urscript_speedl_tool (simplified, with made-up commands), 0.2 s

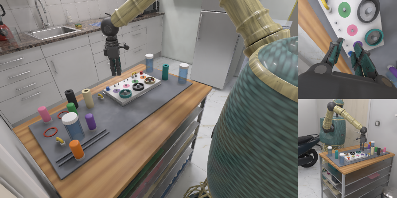R -191 409 826, 0 100 0, 9 0 -100, 34. Base. Camera 546, -1 60 80, 100 2 0

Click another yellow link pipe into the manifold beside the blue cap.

speedl(in_tool([-0.096, 0.093, 0.006, -0.01, -0.03, 0.71]), a=5)
rq_move(177)
set_base([0.000, 0.000, 0.00])
